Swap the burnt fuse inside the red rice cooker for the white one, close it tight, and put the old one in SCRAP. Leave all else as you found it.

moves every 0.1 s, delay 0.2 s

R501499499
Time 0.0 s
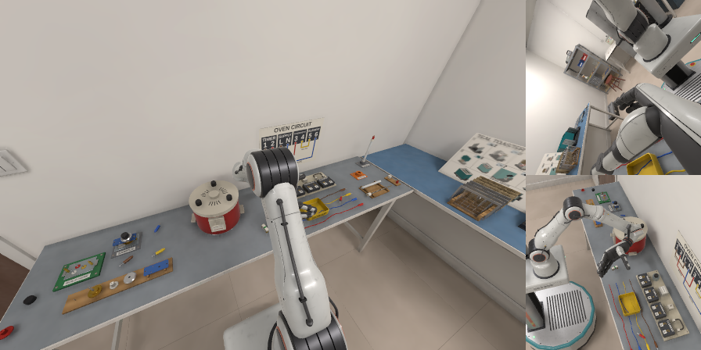C537 R546622384599506514511528405137t521485675i530648677m506649678r482650673l460647646e507555329

hold
Ri501500500m501500500r500485502l500497502
R500500499i503500500m502500500r501441491l502469509
Ri503500500m503500500r502417458l509424494
Rr503431425l510415454
Rr502470436l506447436
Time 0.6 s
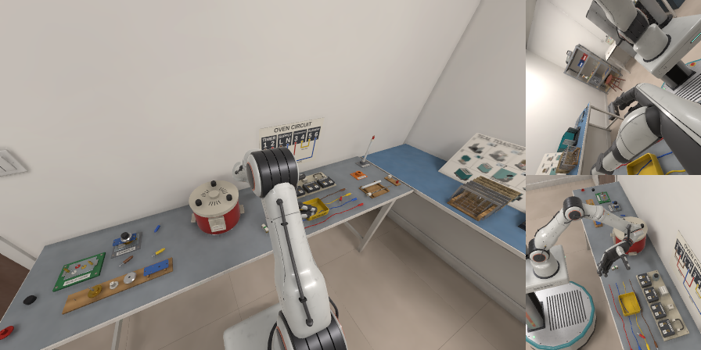C537 R546622384599506514511528405137t521485675i533648677m508649678r483587660l464607655e507555329

Rl501488453
Rr501500492l500502479
Rr501500497
Rl501500497
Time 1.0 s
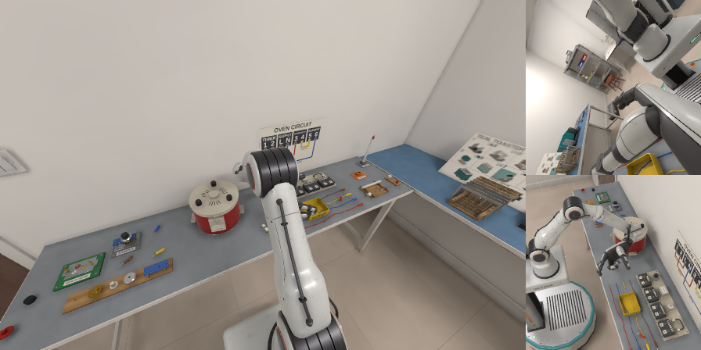C537 R546622384599506514511528405137t521484675i533648677m509649678r486557596l469555589e507555329

R500499499500500501500l501500498
R500500499
R499501498499501502500
R498501497499501504500
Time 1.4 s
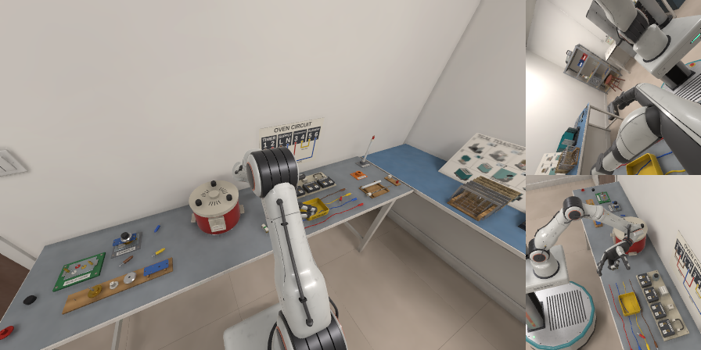C537 R546622384599507514511528405137t521484675i533648677m509649678r486557594l470555586e507555328

R497501497499501505500
R496501497498501506500
R496502497498501506500
R495503496498501507500
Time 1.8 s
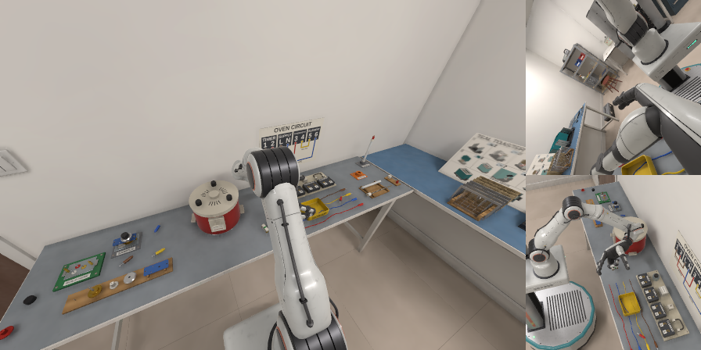C537 R545624383598513512508527404137t521484675i533648677m509649678r486557594l470555585e507554328

R494503496497501509500
R492504496497501510500
R491504495497501511500
R489504496497501512500
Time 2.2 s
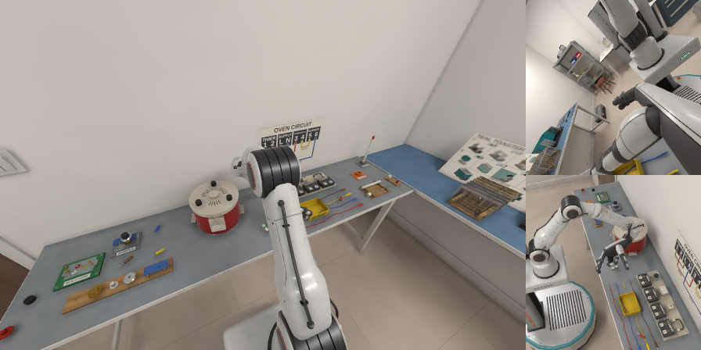C537 R541626381596527510503523403137t521484675i533648677m509649678r486557594l470555585e507553326

R487504496497501513500
R486505496497501514500
R484504495497500515500
R482504496497499517500
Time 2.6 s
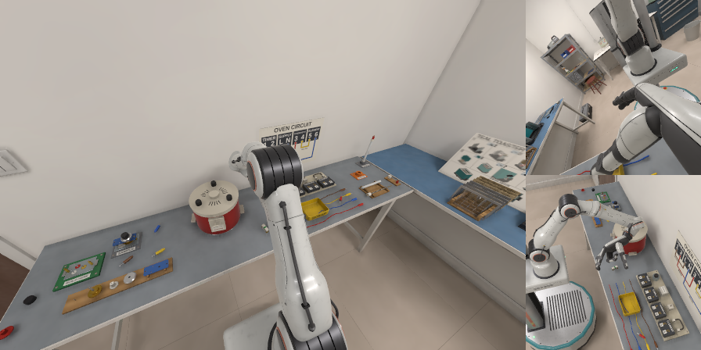C537 R535629380589545507498519402137t521484675i533648677m509649678r486557594l470555585e508551323

R479504497497499518500
R477503498497498519500i501500500
R474502498497497520500
R472501498498497520500
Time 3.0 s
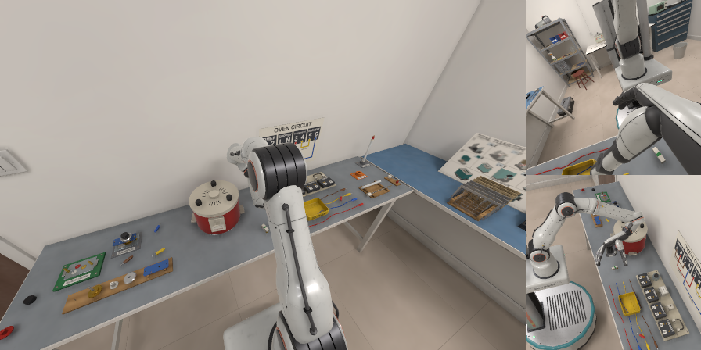C537 R525633379574567506497513401137t521484675i533648677m509649678r486557594l470555585e508548320

R469500499499496521500
R467498500499495522500
R464495501500494523500
R461493501500493525500
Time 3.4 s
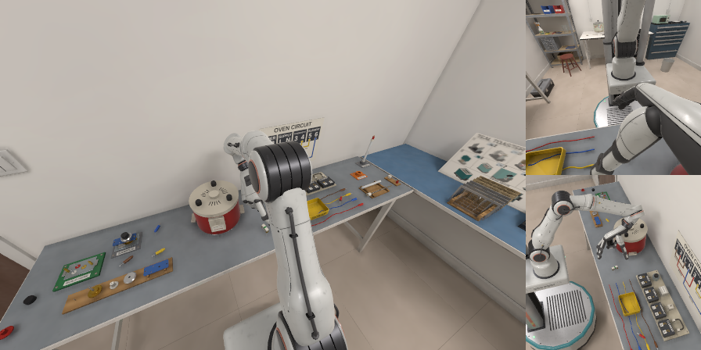C537 R512634378553585508499510400137t521484675i534648677m509649678r486557594l470555585e509546317

R458489502501492526500
R456486503503491526500
R455482503504490526500
R452477504505489527500
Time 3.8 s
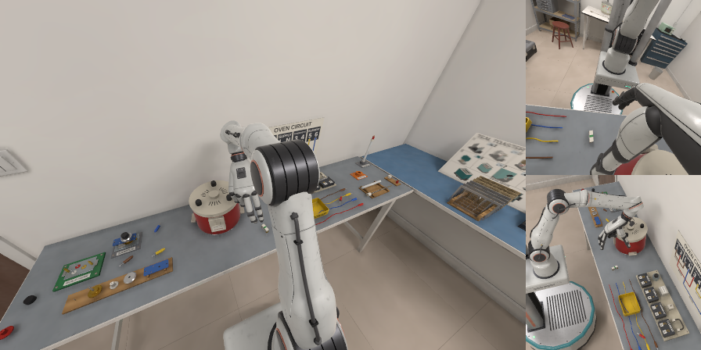C537 R490630380513598514508513401137t521484675i534648677m509649678r486557594l470555585e511542310

R450472504506488528500
R449467503508488528500
R448461503509487528500
R446454502511487529500
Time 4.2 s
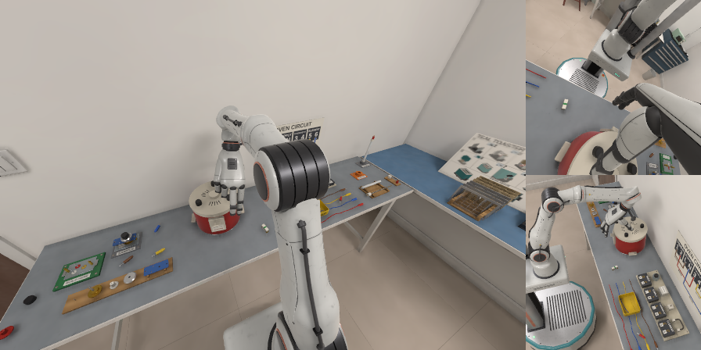C537 R469621382476595520516524404137t521484675i534648677m509649678r486557594l470555585e512539306

R443447501513489531500
R441442501513495532500
R448451503508506528500
R461472506499517521500
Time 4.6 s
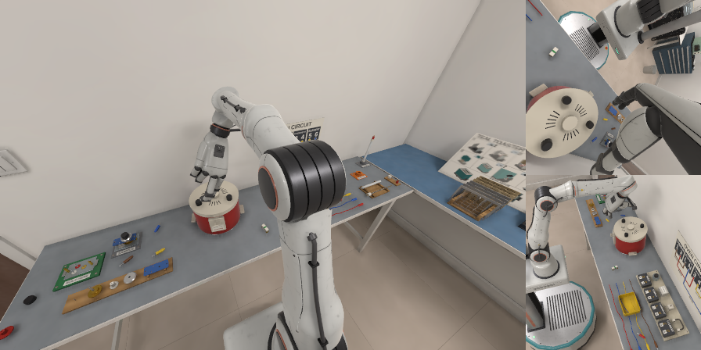C537 R442599383436572527517547413137t521484675i534648677m509649678r486557594l470555585e514536299

R475494509491525514500
R485509511485530510500
R491517511481532508500
R495521512479533506500
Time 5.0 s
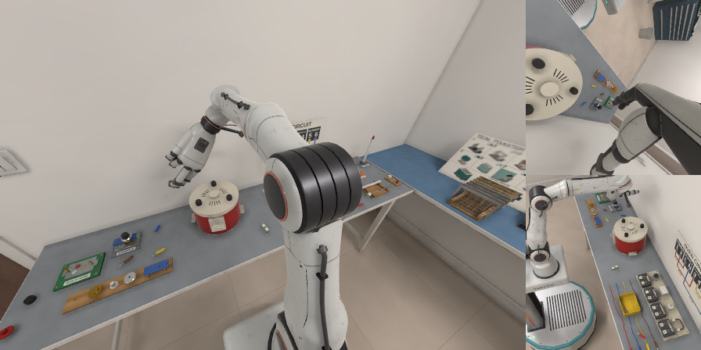C537 R425590388431555546473540412137t521484675i534648677m509649678r486557594l470555585e517534293

R498523512478534506500
R500525511478534506500
R503526511478534507500
R506527510479534507500
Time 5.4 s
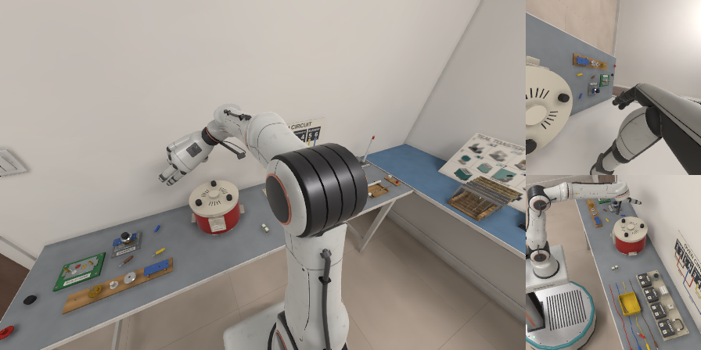C537 R424600394452567556430509429137t521484675i534648677m509649678r486557594l470555585e517534292

R509528510479534507500
R511527509479534508500
R512521508481533508500
R512514506484532509500
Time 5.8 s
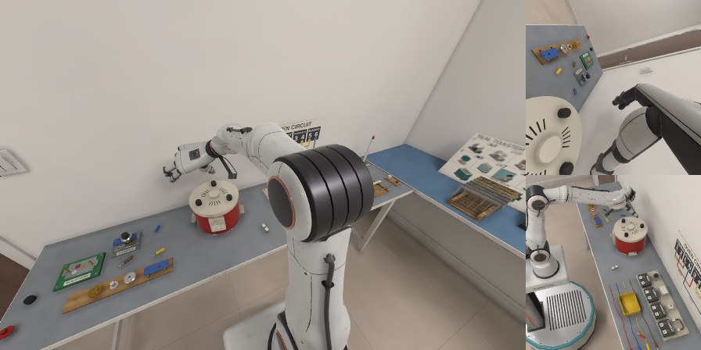C537 R427610399469579553407486466137t521484675i534648677m509649678r486557594l470555585e518534290

R511505504487531510500
R511496503489530511500
R511488502492529512500
R512484501493529513500
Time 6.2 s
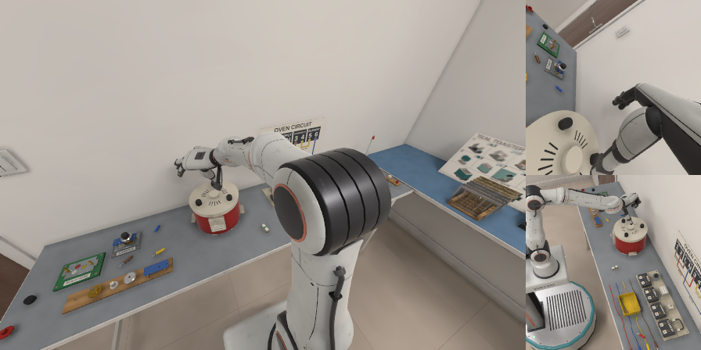C537 R432615402480588544408468522137t521484675i534648677m509649678r486557594l470555585e520532284

R513482499494527513500
R516482499495526514500
R519483499495526514500
R522484502496526513500
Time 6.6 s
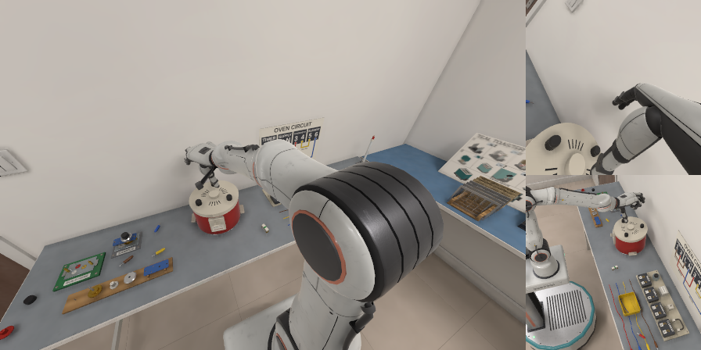C537 R436608402480588543429457555137t521484675i534648677m509649678r486557594l470555585e523531277

R525483507497525512500
R527483513498524511500
R529482520500524509500
R531481524501524507500
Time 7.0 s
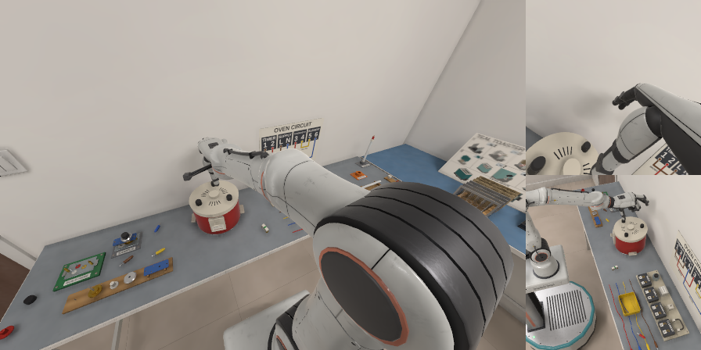C537 R446601405479586546464450579137t521484675i534648677m509649678r486557594l470555585e528531269

R533480526500523505500
R534482525499523504500
R534485523499523503500
R532488518498522503500
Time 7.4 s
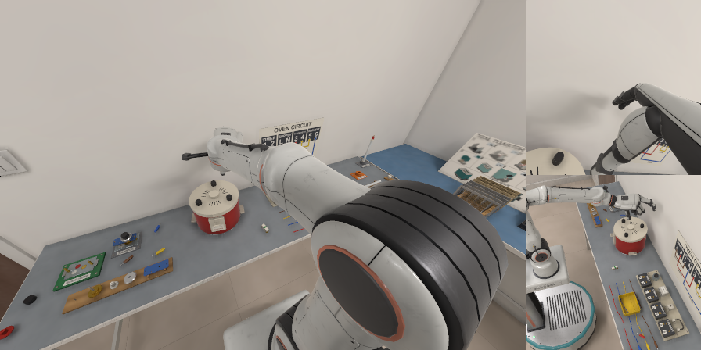C537 R460593415486585551498448585137t521484675i534648677m509649678r486557594l470555585e528531269

R529491513497520503500
R526496508497519504500
R521500504496519504500
R515504500495518503500
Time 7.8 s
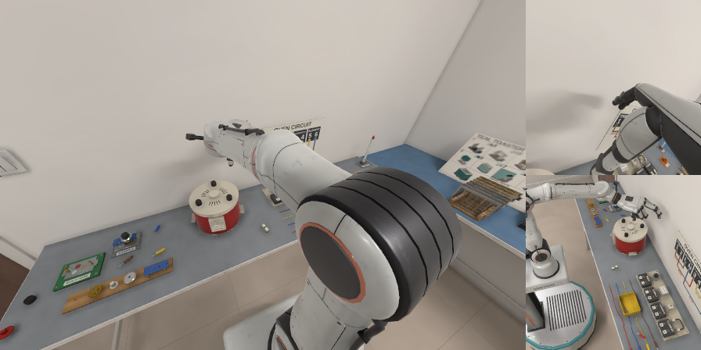C537 R475588422497587549530454583137t521484675i534648677m509649678r486557594l470555585e524531275

R510507497494516503500
R506510494494515504500
R503512492494514503500
R499513490493513503500
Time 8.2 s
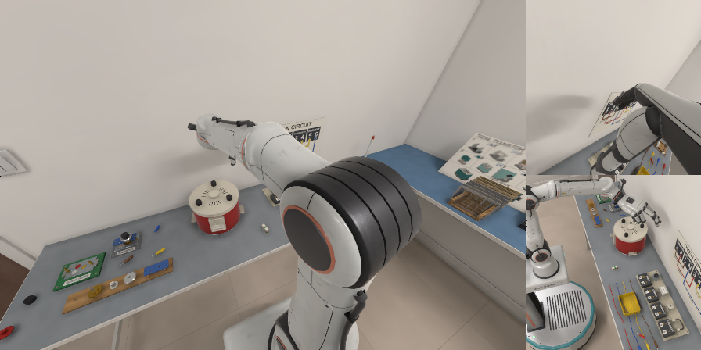C537 R480591421502591542553463577137t521484675i534648677m509649678r486557594l470555585e520532280

R497514488493513503500
R496513487493512503500
R495513486493511503500
R494513485493511503500
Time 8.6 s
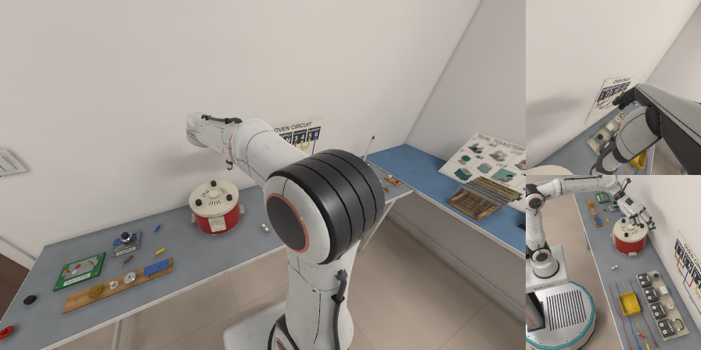C537 R479597416505595532568473568137t521484675i534648677m509649678r486557594l470555585e516533286

R494512485494511503500
R493511485494510503500
R493511485494509502500
R493510485493508502500
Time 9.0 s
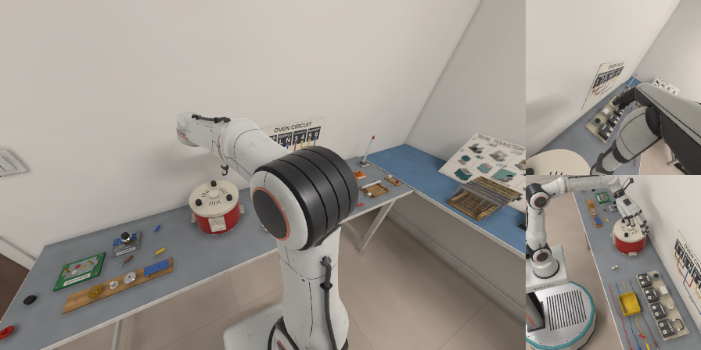C537 R476603409504597523579483558137t521484675i534648677m509649678r486557594l470555585e512534290

R493509484494508502500
R492508485494508502500
R492508485495507502500
R493507487495506502500
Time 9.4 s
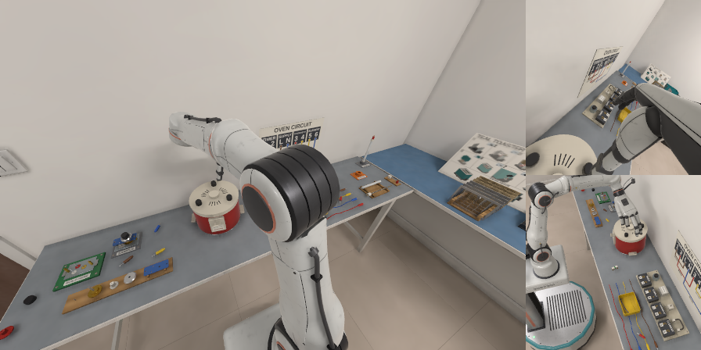C537 R472607401504599514587490549137t521484675i534648677m509649678r486557594l470555585e509536293

R493506487495506502500
R493505488496505502500
R494505488496505501500
R495504489496504501500
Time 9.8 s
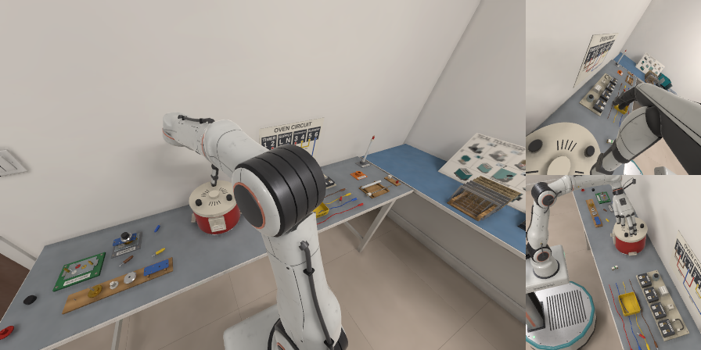C537 R469610396502600508590495542137t521484675i534648677m509649678r486557594l470555585e507537295

R495503491497503501500
R496503492497503501500
R497503493498503501500
R498502495498502501500
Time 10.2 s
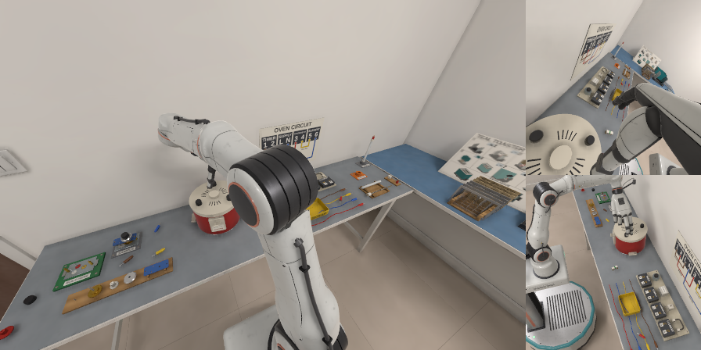C537 R466612392501600503593498537137t521484675i534648677m509649678r486557594l470555585e505537296

R499500495
R499500497499501500500
hold
hold
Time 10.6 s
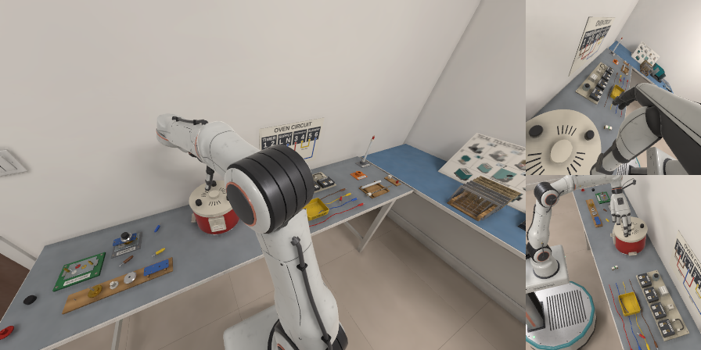C537 R464613389500600500594500534137t521484675i534648677m509649678r486557594l470555585e503538297

hold
hold
hold
R502498498
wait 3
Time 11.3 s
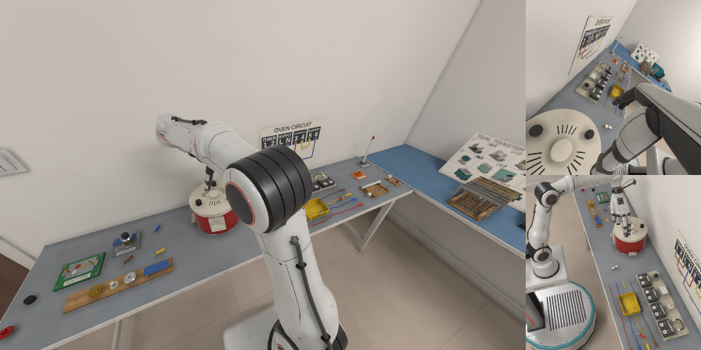C537 R464613389501600500594500534137t521484675i534648677m509649678r486557594l470555585e503538297

R502499500500500501500t500504501i500493501m500496500
Rt500510501i500487501m500490500
Rt500511501i500486500m500488500
Rt500513500i500489500m500488500
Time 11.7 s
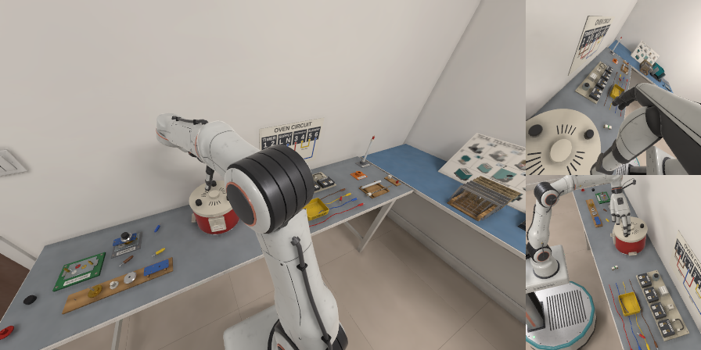C537 R465613389500600500594500534132t522489676i534640678m509644678r486557594l470555585e504538297

Rt500512500i500488500m500488500
Rt500512500i500487500m500488500
Rt500513500i500488500m500488500
Rt500512500i500488500m500488500
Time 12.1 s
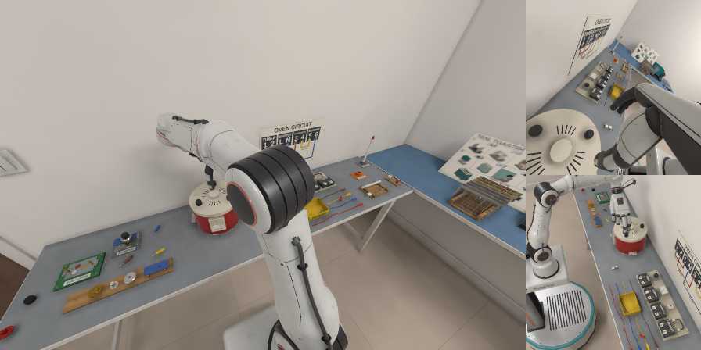C537 R465613389500600500594500534103t522504677i534626678m509630678r486557594l470555585e504538297

R501500500t500511500i500488500m500488500
R501505500t500510500i500488500m500488500e500506500
R501513499t500510500i500488500m500488500e500515500
R501521499t500509500i500495500m500488500e500521500
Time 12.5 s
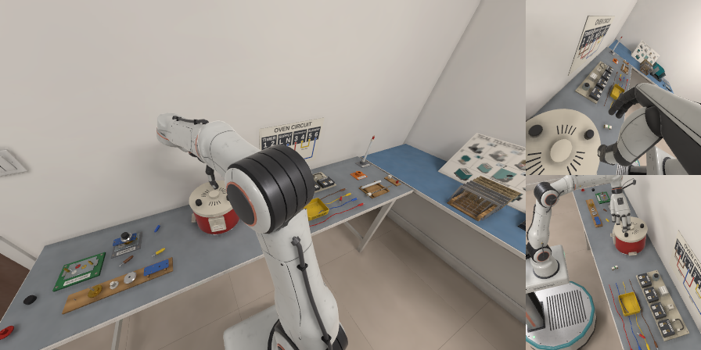C537 R465613389500600500594500534069t522520677i534608678m509612678r486557594l470555585e504538297

R501524499t500509500i500495500m500494500e500522500
R501523499t500508500i500497500m500495500e500521500
R502518499t500504499i499495499m500497499r500500499l500500499e500521500
R502509500t501520495i499488497m500487496r500501497l500501497e500515500
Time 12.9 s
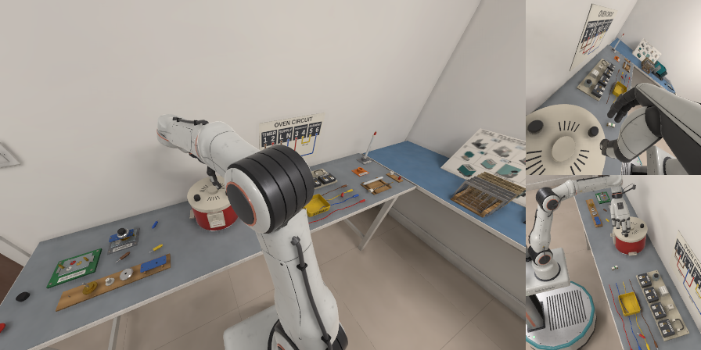C537 R465614389500600500594500534048t522531677i534599678m509602678r486557594l470555585e504538297

Rt499500500i500499500m500499500r499500500l500500499
Rt501513498i500495499m500495499r499500499l500500499
Rt499492502i501507501m500505502r500500502l500500502
Ri500505501
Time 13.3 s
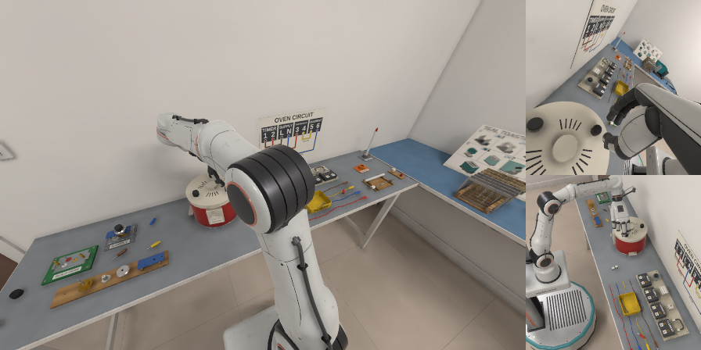C537 R465613389500600500594500534033t522540675i533594677m509595677r486557593l470556583e504538297

Rt499491502
R499501501
R497502504
R495506508
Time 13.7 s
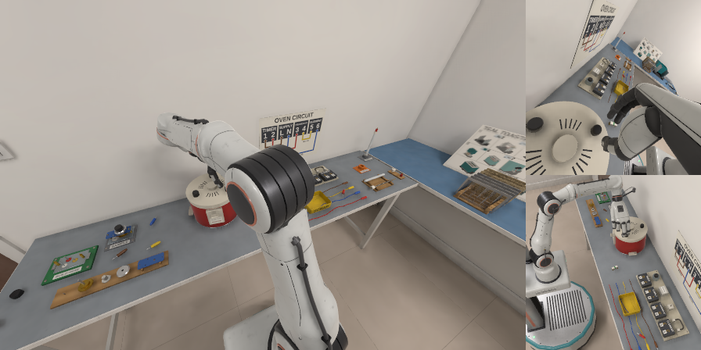C537 R465613389500600500594500534042t521535676i533598678m509598678r486557594l469556585e504538297

R494510511
R495513509
R498512503
R501509499
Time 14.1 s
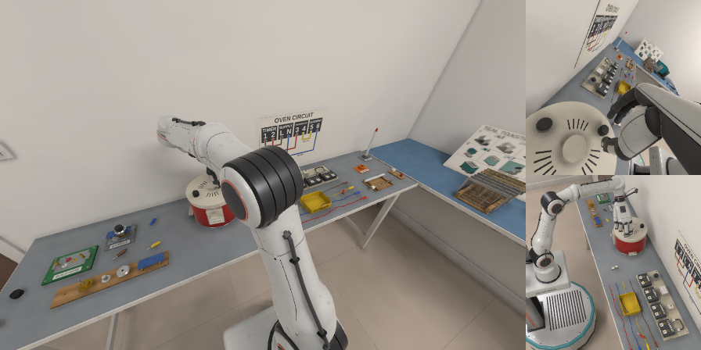C537 R462617394500600500594500534043t521534677i533599678m509598678r486557594l469556585e500540301

R502506499
R501503500
hold
R501499499
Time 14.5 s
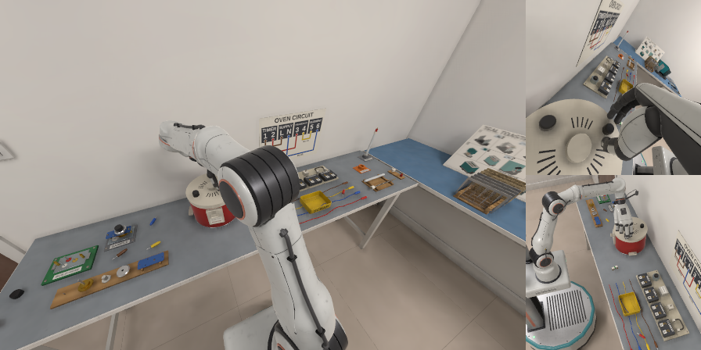C537 R462621394500600500594500534043t521534677i533599678m509598678r486557594l469556585e500541301

hold
Rm500501500
R501500499
R501502499
R501504499
R501504500
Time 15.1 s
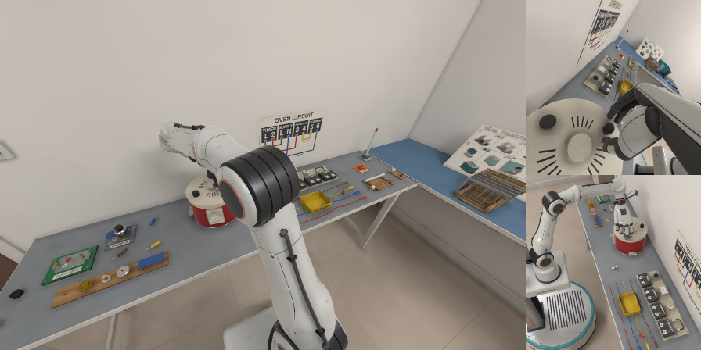C537 R462621394500600500594500534044t521534677i533599678m509599678r486557594l469556585e500541301

R501504500
R502504499
R502504499
R501499499
